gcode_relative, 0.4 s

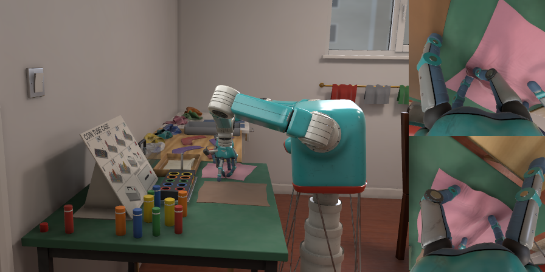R 455 -200 13, 0 0 -100, -100 8 0, 73, tips 0 -45 123, 94 0 111, 0 42 123, -93 0 111. L 413 -15 12, -1 -1 -100, 100 -8 0, 0, tips 0 -1 121, 76 0 121, 0 -14 121, -76 0 122. Base. Camera 84 1556 481, 25 -95 -19, -97 -26 1

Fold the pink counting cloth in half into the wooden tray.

T1 G91 G1 X0.0 Y-0.2 Z-0.7 A0.0 B0.0 C0.0 S57.6
T1 M100 (thumb) 0.0 0.8 1.3
T1 M100 (index) -0.4 0.0 0.4
T1 M100 (middle) 0.0 5.7 1.7
T1 M100 (ring) -2.6 0.0 -1.6
